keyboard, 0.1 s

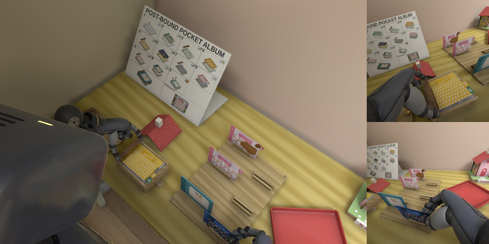R 156 809 226, -49 75 45, 68 0 73, 3, tips 15 37 124, 24 56 126, 6 54 126, -10 41 66, -22 39 60. L -155 815 504, 29 92 -26, -66 0 -75, 56, tips 15 1 125, 15 -96 125, 7 -45 62, -10 -43 56, -22 -42 51. Base. Camera 896, 2 80 60, 100 -2 0

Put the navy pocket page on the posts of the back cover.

R> x3 thumb 0 2 0 index 0 -1 0 L> d1 f1 x16
